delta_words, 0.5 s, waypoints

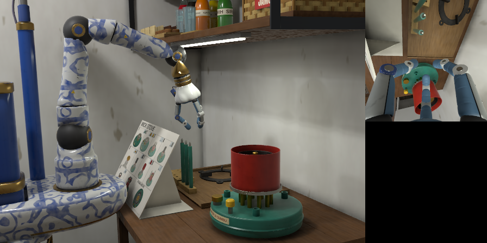R 41 217 1450, 26 96 13, 97 -26 0, 35, tips 0 -28 147, 21 12 147, -21 12 147. Base. Camera 500, 0 14 99, 100 3 0

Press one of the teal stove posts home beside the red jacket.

R left 25 up 14 away 62 tipnear 1 cw 6 tipright 3 close 6t500504500i500499500m500499500 B500500500
